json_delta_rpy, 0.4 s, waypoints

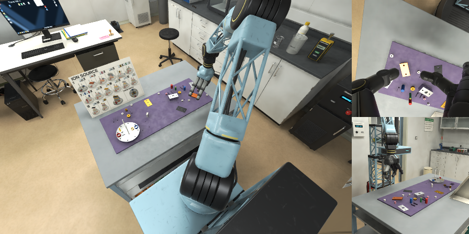R 563 -489 154, -1 1 -100, -29 96 1, 48, tips 0 -38 163, 30 125 157, 0 33 160, -30 125 157. Base. Camera 1 159 914, 49 -36 -80, -59 -81 0

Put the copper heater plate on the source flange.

{"arm": {"position": {"x": 28.9, "y": -4.2, "z": -31.8}, "rotation": {"roll": -0.2, "pitch": -0.3, "yaw": 3.6}, "grip": 0.30, "thumb": {"thumb_x": 0.0, "thumb_y": 1.3, "thumb_z": -0.8}, "index": {"index_x": 0.0, "index_y": -0.1, "index_z": 0.1}, "middle": {"middle_x": 0.0, "middle_y": -2.0, "middle_z": 0.0}, "ring": {"ring_x": 0.0, "ring_y": -0.1, "ring_z": 0.1}}}
